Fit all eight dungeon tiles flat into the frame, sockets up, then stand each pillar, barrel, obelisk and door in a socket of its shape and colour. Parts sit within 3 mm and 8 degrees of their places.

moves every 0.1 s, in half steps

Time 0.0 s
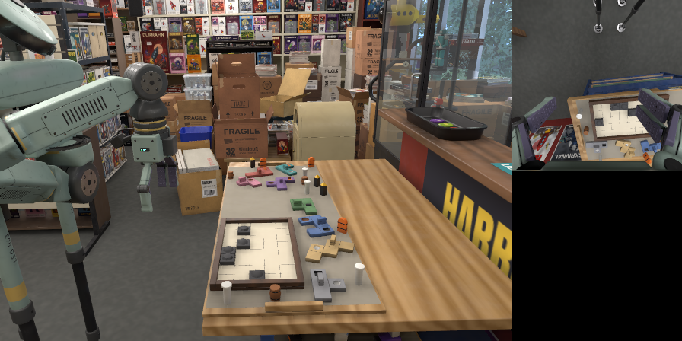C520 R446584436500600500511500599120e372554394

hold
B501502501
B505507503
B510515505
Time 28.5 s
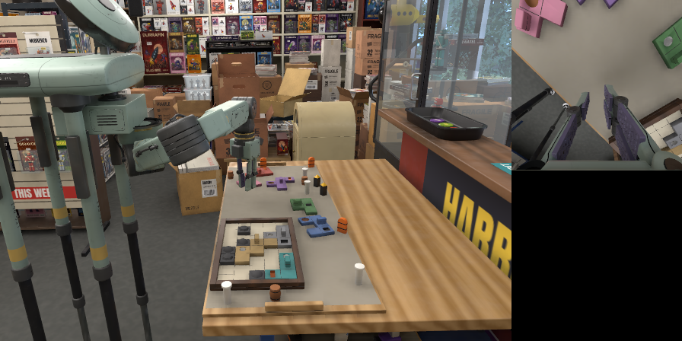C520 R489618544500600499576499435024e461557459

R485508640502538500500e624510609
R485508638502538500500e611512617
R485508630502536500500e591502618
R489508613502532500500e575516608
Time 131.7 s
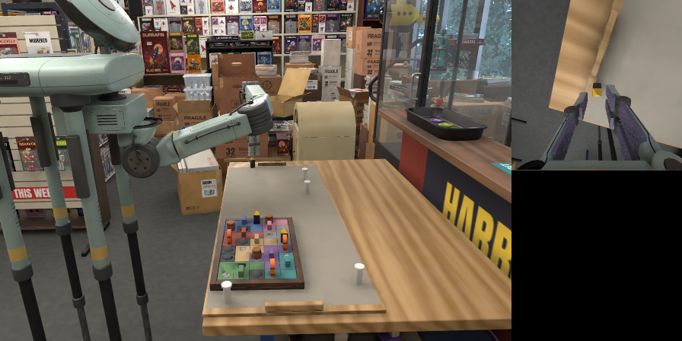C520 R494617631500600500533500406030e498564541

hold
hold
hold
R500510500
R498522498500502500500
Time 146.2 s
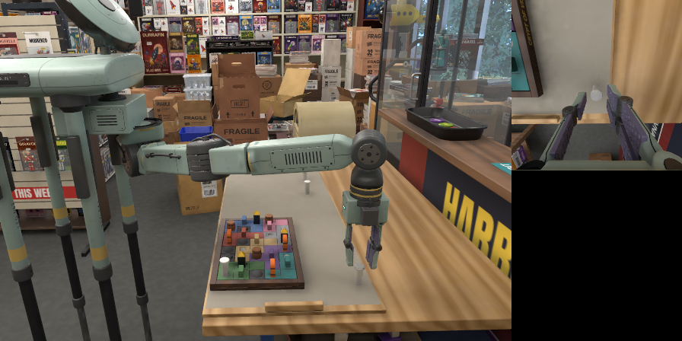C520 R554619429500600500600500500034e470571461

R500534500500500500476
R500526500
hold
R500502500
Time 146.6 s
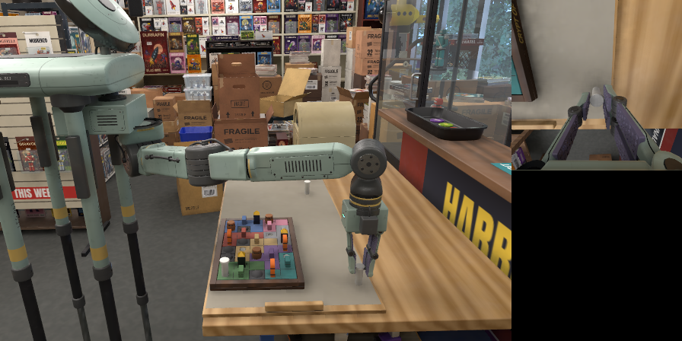C520 R554623429500600500600500500020e470573460

hold
hold
R498486500
R494470503
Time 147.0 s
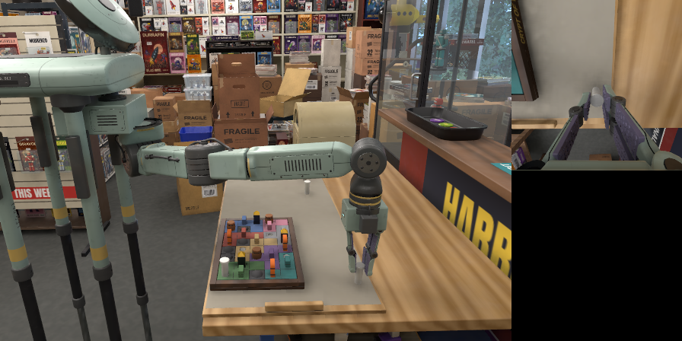C520 R554623429500600500600500500019e469573460

R478452514
R457448525
R427456539
R405472553
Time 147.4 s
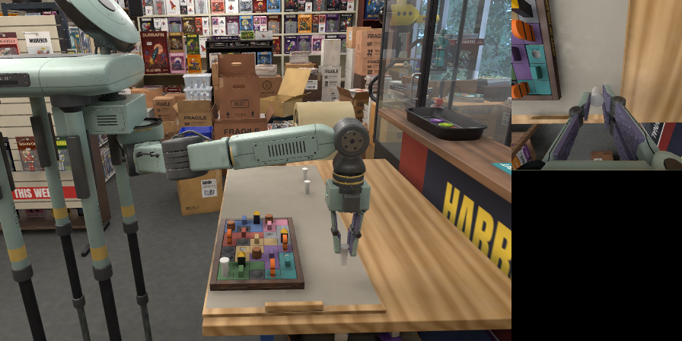C520 R544613435501600499600499500019e458567453

R390490561
R388504564
R396518560
R409524552
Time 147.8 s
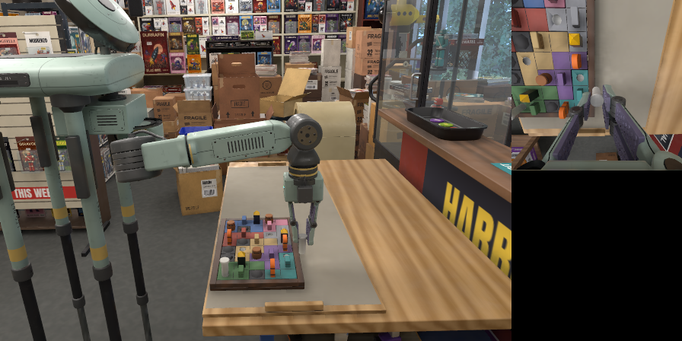C520 R522614448501600499600499500019e434564444

R437522536
R465514520
R487506508
hold
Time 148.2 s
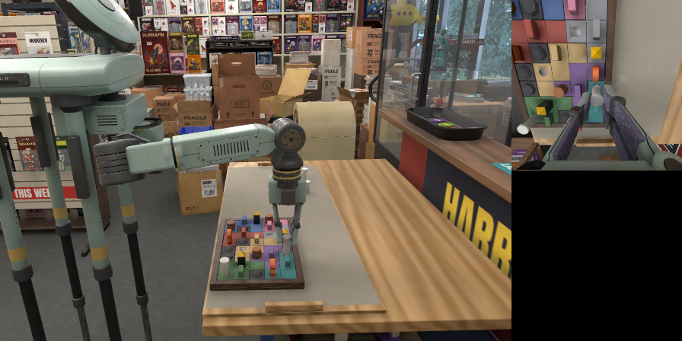C520 R515616452500600500600500500019e426565442

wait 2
R500502500
R500506500500500498500
R500510500499500496500
R498510498
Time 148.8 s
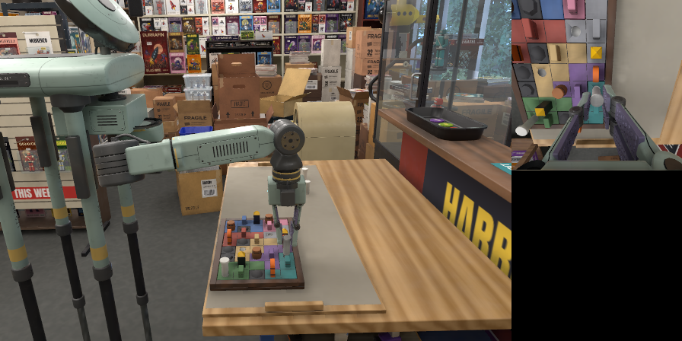C520 R515617452501600500600499500019e425566441

R498510498
R500510500
R502510502
R500510500
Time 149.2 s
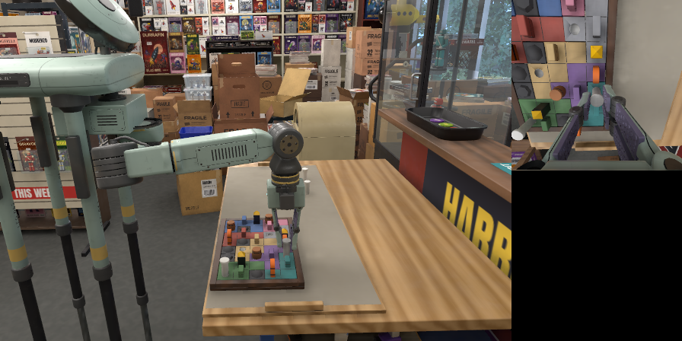C520 R515619451502600500600498500019e425567441

R500508500
hold
hold
R500502500502500500510
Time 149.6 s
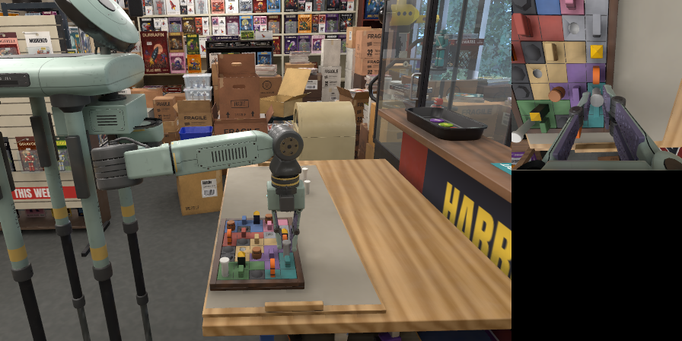C520 R515620451502600500600498500019e425567441

R500502500502500500509
hold
hold
hold
R500498500
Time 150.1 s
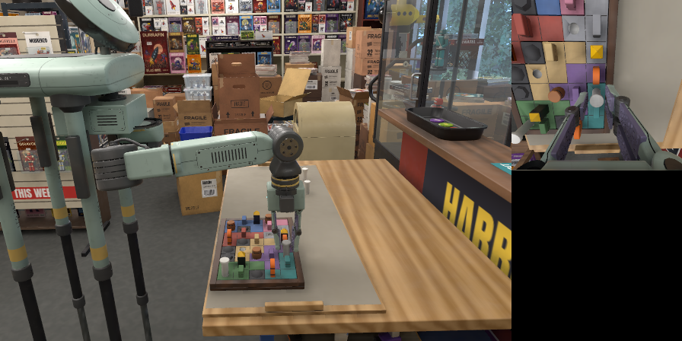C520 R515621451502600501600498500028e424567441

R500492500
R500480500
R500468500
R500458502
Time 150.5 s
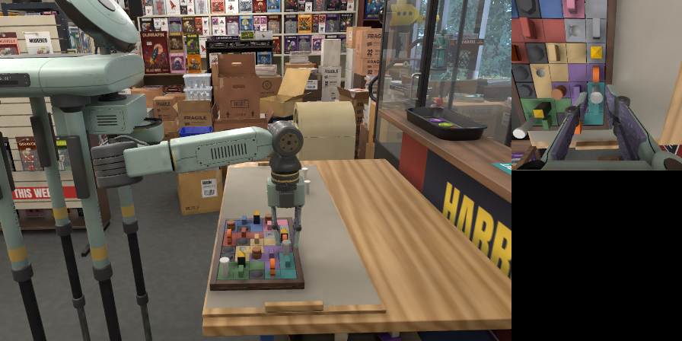C520 R515617451502600501600498500028e425566441

R504462516498500500506
R510476541
R517492574
R527500607
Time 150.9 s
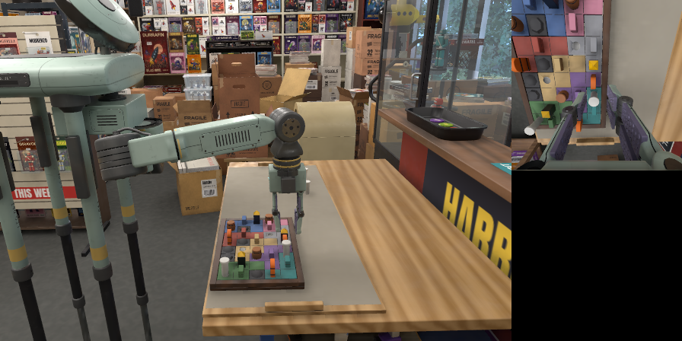C520 R517612457502600500600498500034e428562443

R534500632500500502500
R535500638
R536500642
R534500643e581476540
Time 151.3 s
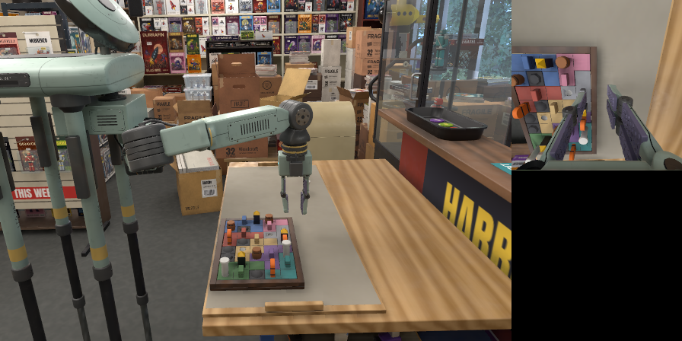C520 R523612483501600499600499500034e442559448

R534500641
R534500641e593498551
R536502642e601522553
R536506640502500502500e598520562
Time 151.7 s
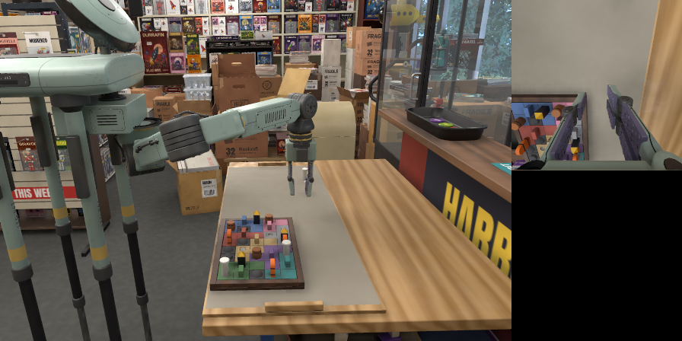C520 R530612512501600499600499500034e461558458

R536512642
R534516643
R532516631
R531516621
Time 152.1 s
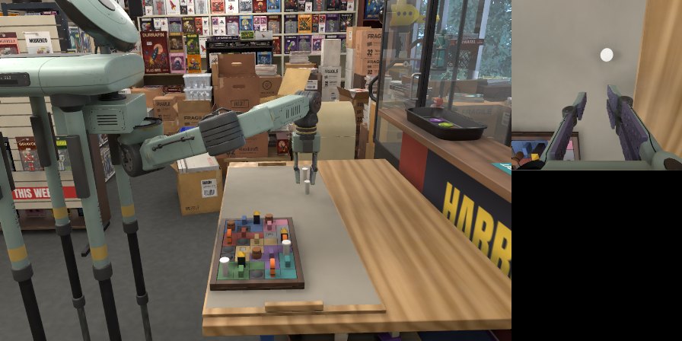C520 R537614541500600500600500500034e480559476

R524514591
R515508558
R508504523
R503502508
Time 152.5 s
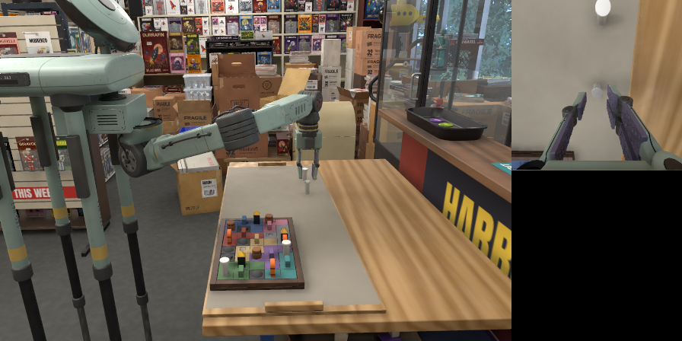C520 R542617558500600500600500500034e487560486

R502500500500500500500
hold
hold
R500510498
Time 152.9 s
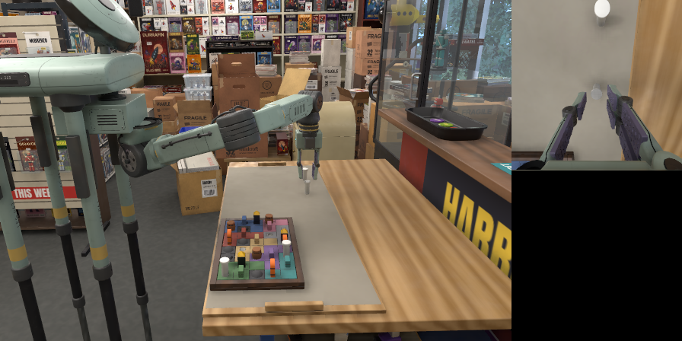C520 R542617558500600500600500500034e487560486

R500520498
R500530500
R500534500500500500476
R500524500
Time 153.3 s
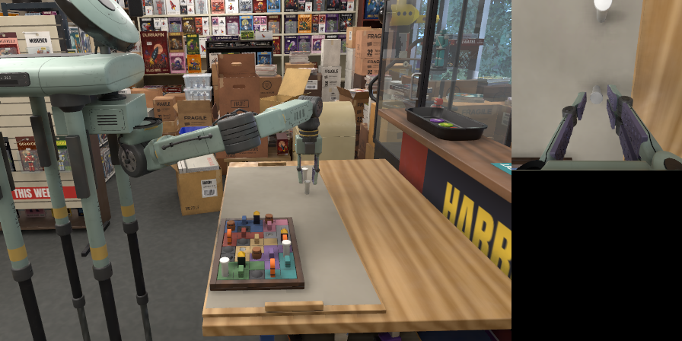C520 R542622558500600500600500500034e488562486

R500512500
hold
hold
hold
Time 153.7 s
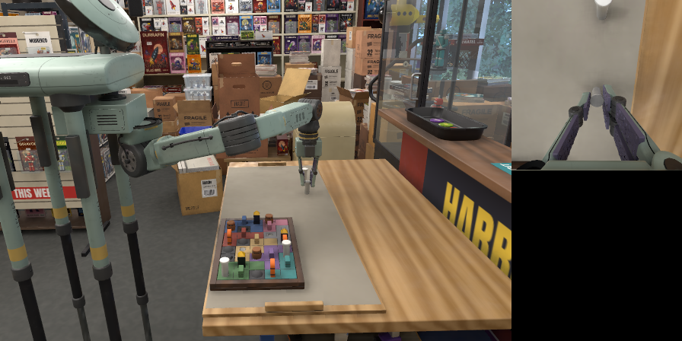C520 R542623558500600500600500500020e488563486

R495484491
R488464477
R475444445
R462436413
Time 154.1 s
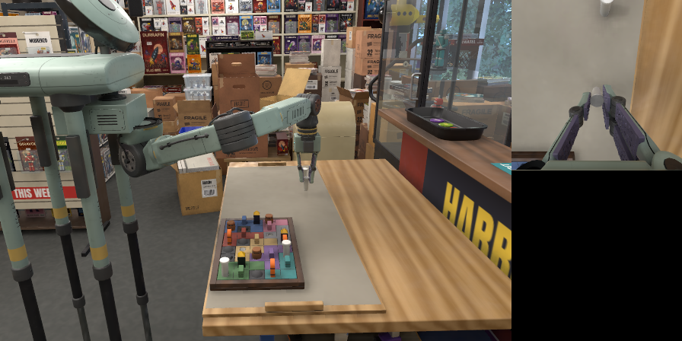C520 R539617553500600500600500500019e484560481

R450434386
R444438373
R441456367
R441476365
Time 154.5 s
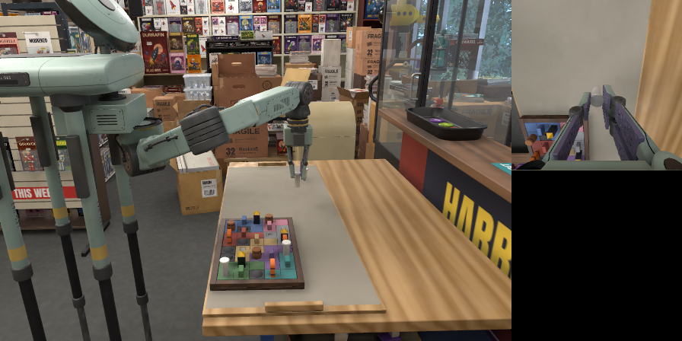C520 R530606532501600500600499500019e466555464

R441494365
R441502367
R441512365
R442522369
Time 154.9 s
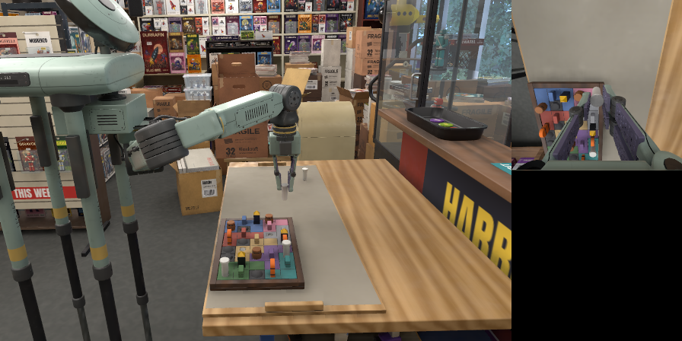C520 R517605501501600500600499500019e444559449

R447534379
R453540394
R466544426
R482540460
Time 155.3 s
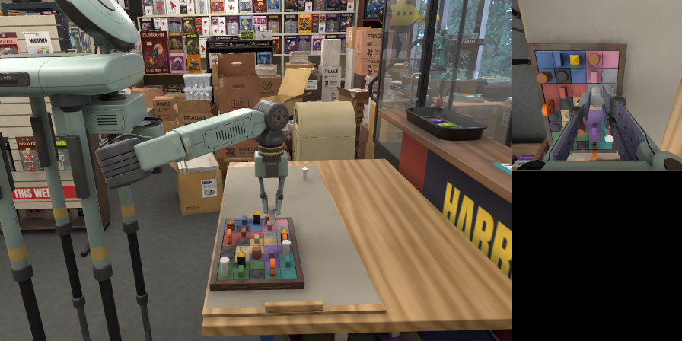C520 R507612480500600500600500500019e427567441

R494528487
R499518496
hold
R500502500
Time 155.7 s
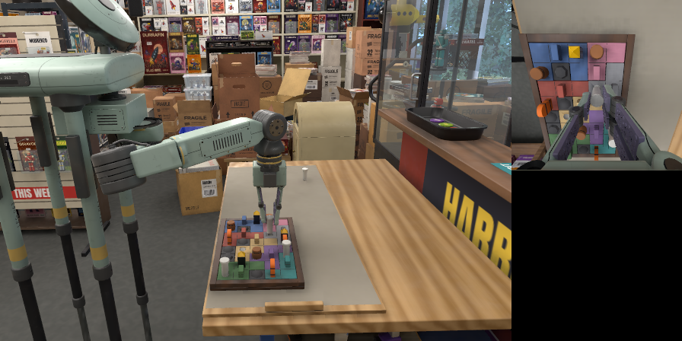C520 R506617478500600500600500500019e425569441

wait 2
R500502500
R500504500502500498500
R500508502501500496500
R500508500
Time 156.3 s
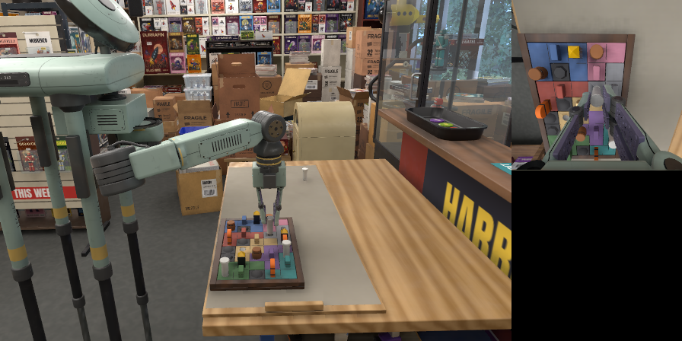C520 R506618478501600500600499500019e424569440

R500510500
R500510500
R500510500
R500510500
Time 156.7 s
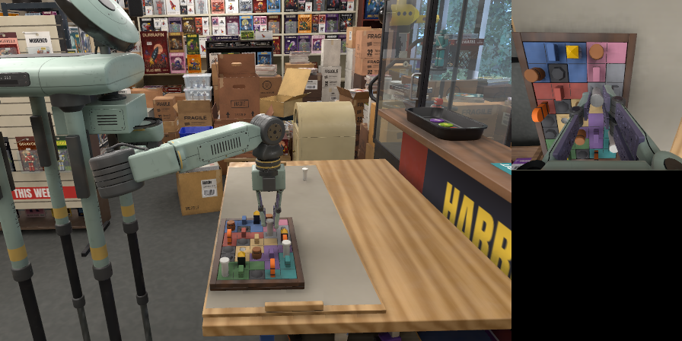C520 R506619478502600500600498500019e424571440

R500508500
hold
hold
R500502500500500500510
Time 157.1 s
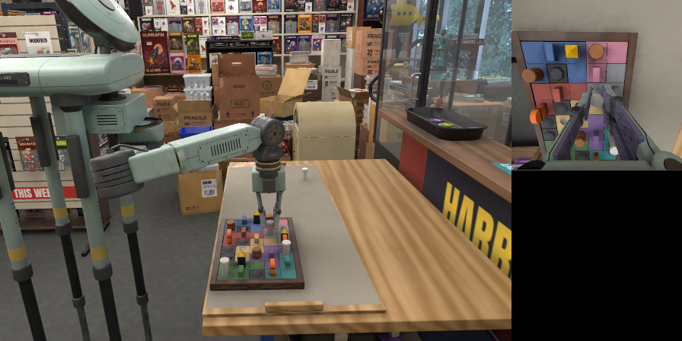C520 R506620478502600500600498500019e424571440

R500502500500500500509
hold
hold
R500492500
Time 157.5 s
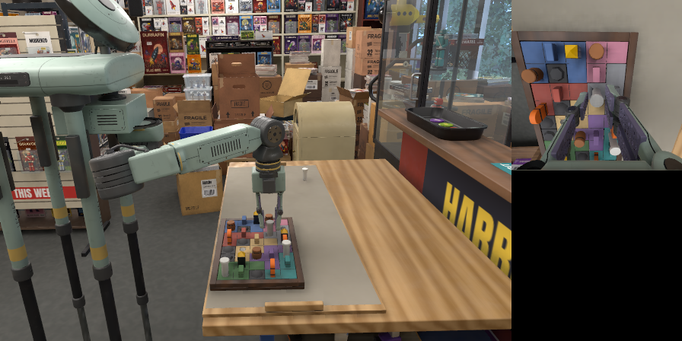C520 R506621478502600500600498500028e424571440

R500478500
R503462506
R504452514
R514454538500500500506
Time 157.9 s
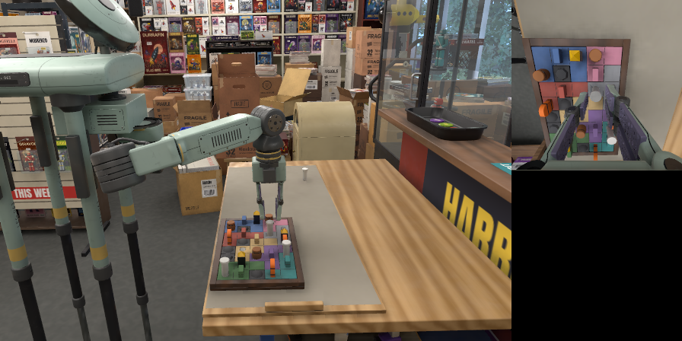C520 R507613480502600500600498500028e425568441

R525464573
R536482606
R542492629
R545498639500500502500
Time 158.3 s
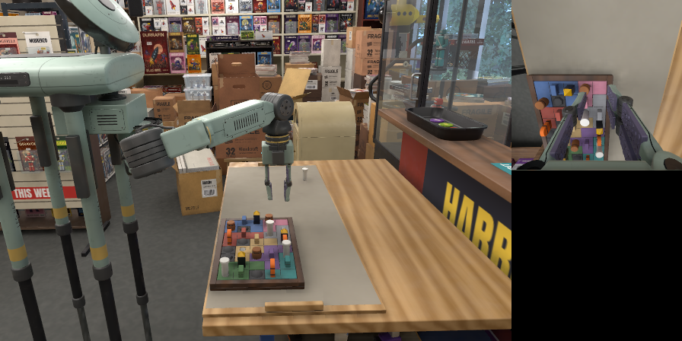C520 R514609502502600500600498500034e440562446

R548500640
R547500638
R545502639
R545500639
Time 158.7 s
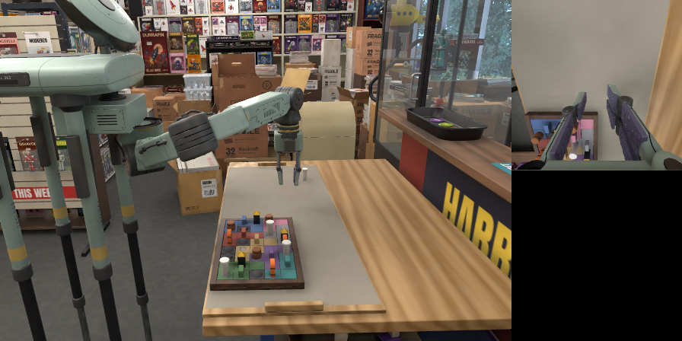C520 R523609527501600500600499500034e463557460

R548502640
R545504637500500500500
R545510635
R548516640
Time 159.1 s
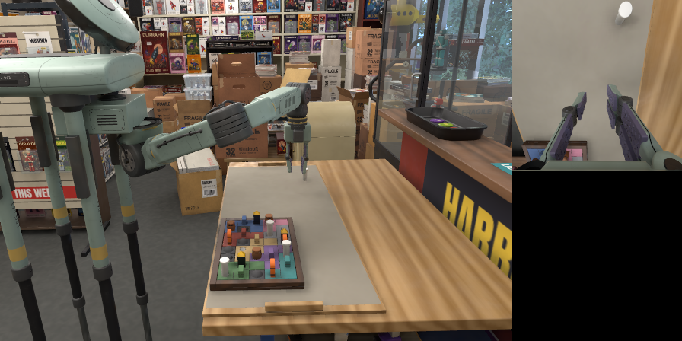C520 R533610559500600499600500500034e482555481

R547524638
R545526633502500500500
R543526621
R534522590
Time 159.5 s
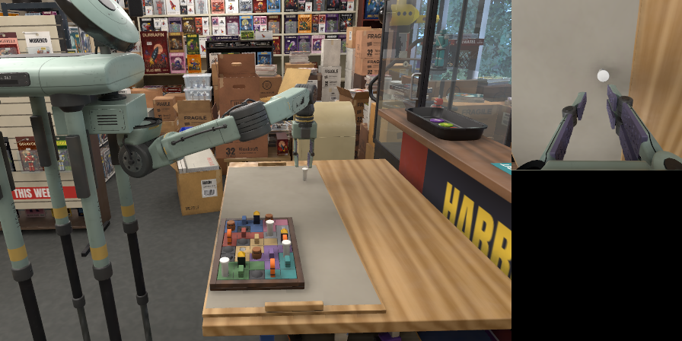C520 R542615585499600499600501500034e495559506

R521516557
R512508524
R505502507
hold
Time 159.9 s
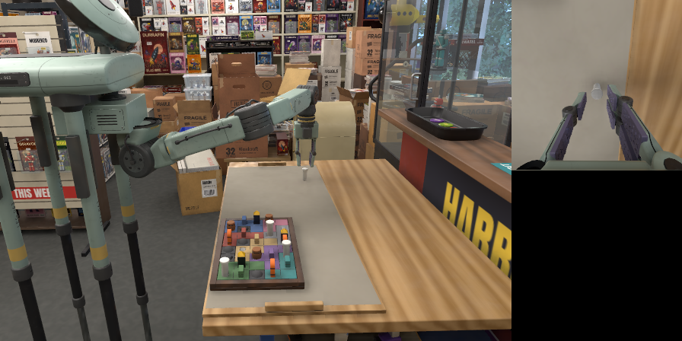C520 R544617591500600500600500500034e497561514

hold
hold
hold
R500510500
R502518500
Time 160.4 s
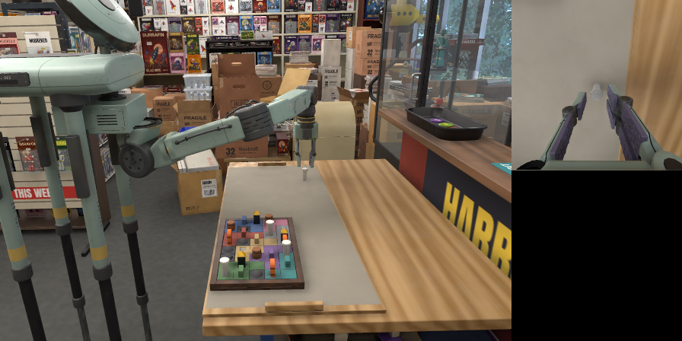C520 R544618591500600500600500500034e497561513

R502530498
R500534498500500500476
R500526500
R500512500
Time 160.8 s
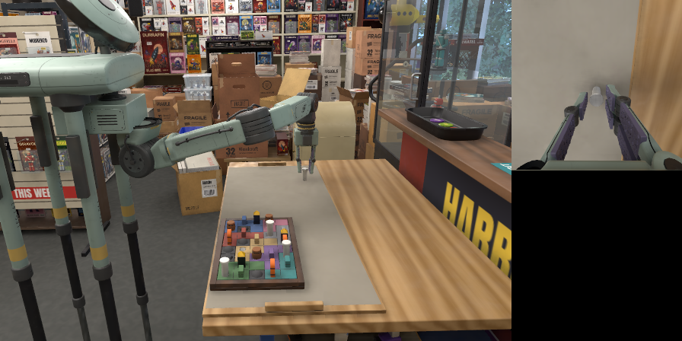C520 R544623590500600500600500500030e498564512

R500502500
hold
hold
R497482492
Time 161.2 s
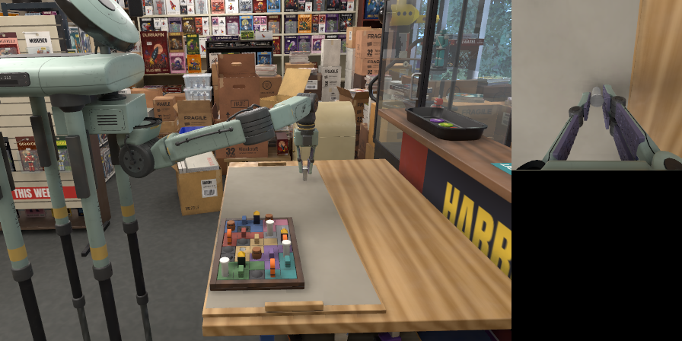C520 R544623590500600500600500500019e498564512

R490464477
R475444443
R462434409
R452428384
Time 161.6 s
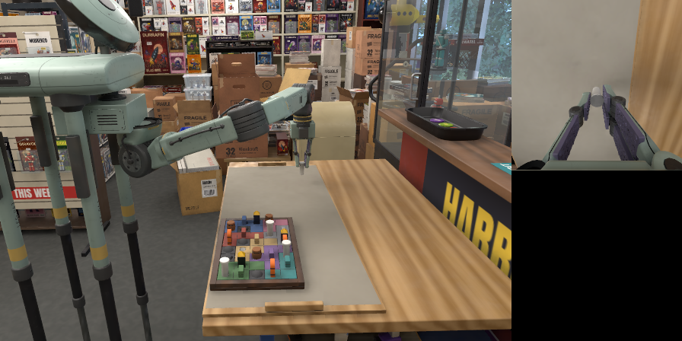C520 R538612577501600500600499500019e493558502

R444432369e441482381
R441444363e435500378
R440462361e428506384
R443480363
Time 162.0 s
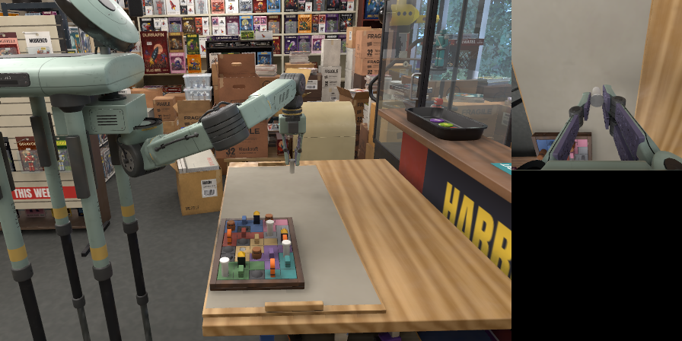C520 R526602550501600501600499500019e480556477

R443494363
R442500361e396506403
R443502363e387506412
R440500361
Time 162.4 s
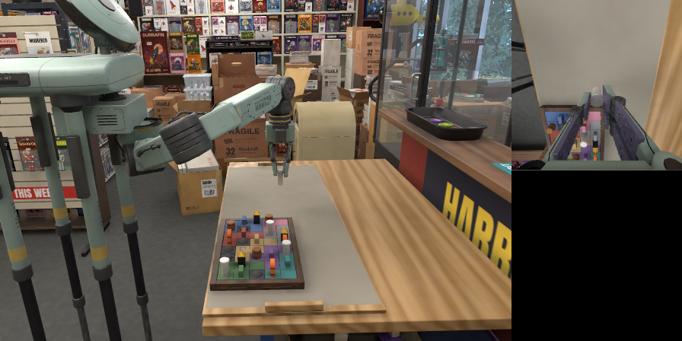C520 R515601522501600500600499500019e459557457

R440500361
R441502363
R440504361e373518451
R442514361e364496468
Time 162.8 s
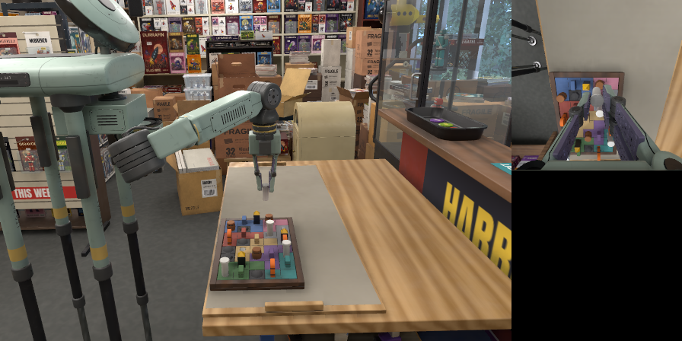C520 R503602494500600501600500500019e434563444

R443526363e367500478
R443542367e382524484
R446552369e386516493
R455554394e409512500
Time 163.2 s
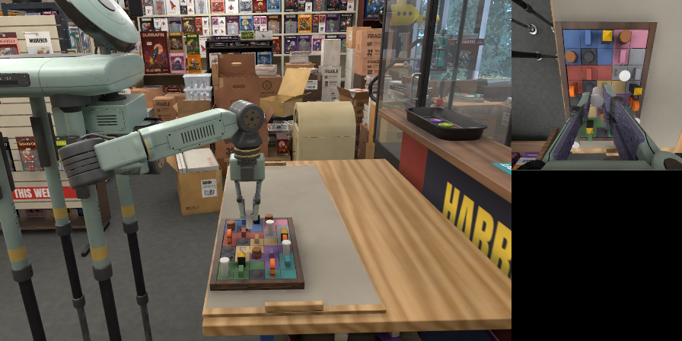C520 R493609471500600501600500500019e409565441

R466548424
R483536458
R493520483
R499508496
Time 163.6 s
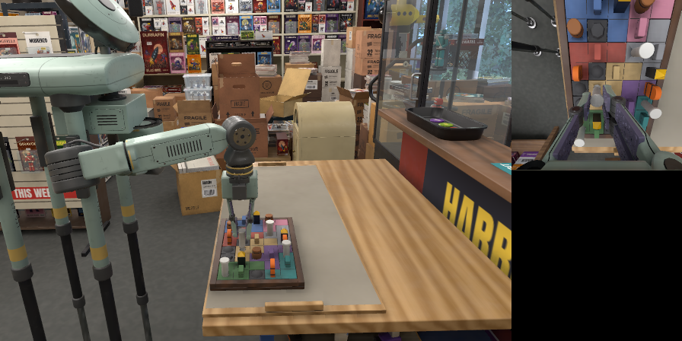C520 R488617460500600500600500500019e401568441

hold
hold
hold
R500500502
R500504502500500498500
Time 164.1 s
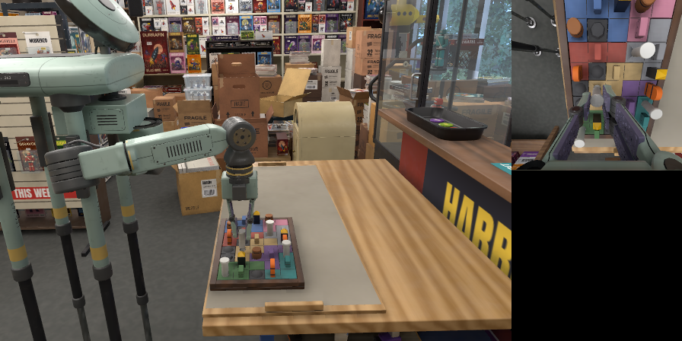C520 R488617460500600500600500500019e401568441

R500508502501500496500
R500510500
R500510500
R500510500
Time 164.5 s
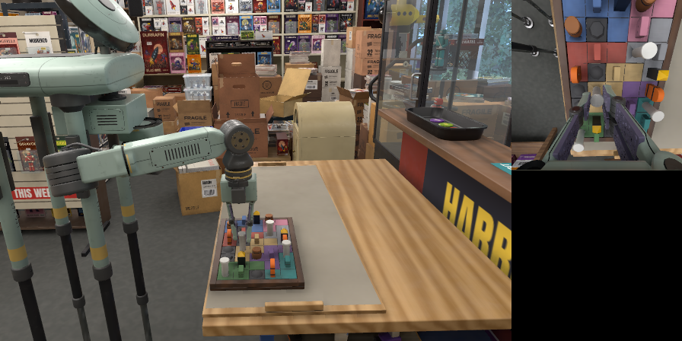C520 R488619460502600501600498500019e400570440

R500510500
R500510500
R500508500
hold
hold
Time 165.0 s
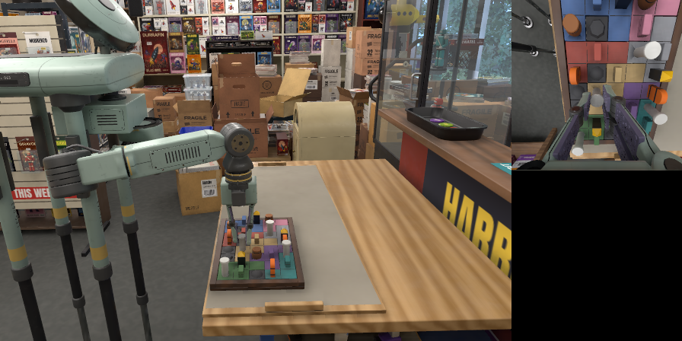C520 R488620460502600500600498500019e400571440

R500502500500500500510
R500502500500500500509
hold
hold
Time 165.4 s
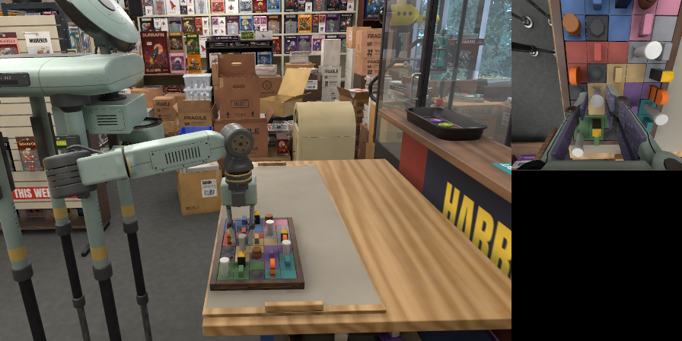C520 R488621460502600500600498500028e400571440

R500496500
R500488500
R500468500
R500440500
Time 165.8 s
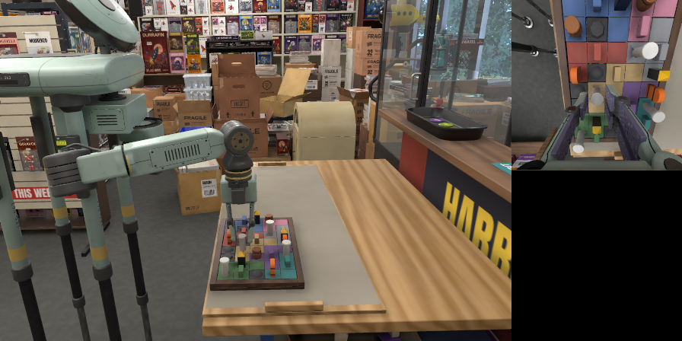C520 R488618460502600501600498500028e400569440

R500414500500500500540
R500402500500500500540
R500398500500500502540
R500406500500500502538
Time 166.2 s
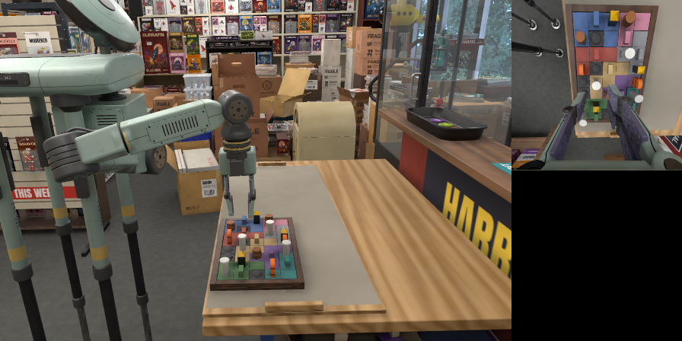C520 R488599460502600500600498500039e401561443

R500424500
R500456500
R500478500
hold
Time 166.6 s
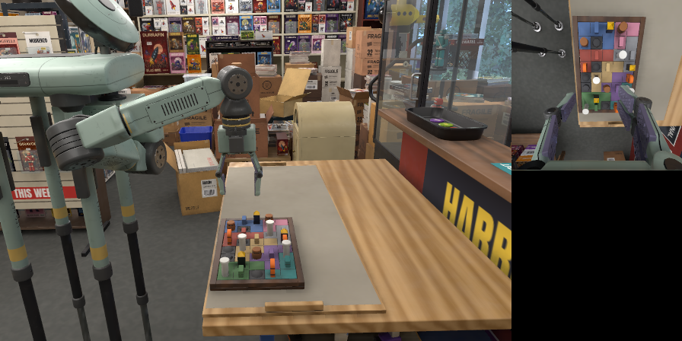C520 R488588460501600501600499500070e403555444

hold
hold
hold
hold
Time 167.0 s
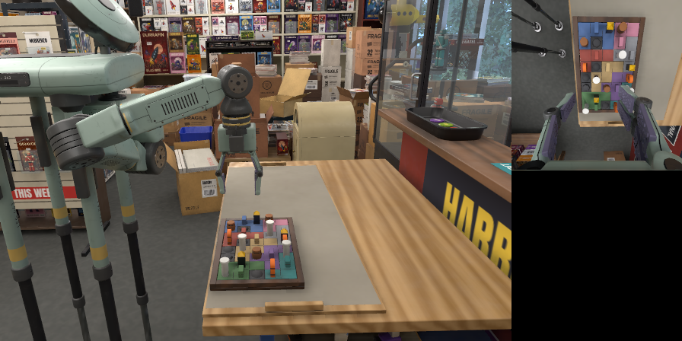C520 R488588460501600500600499500070e403555444

hold
hold
hold
hold
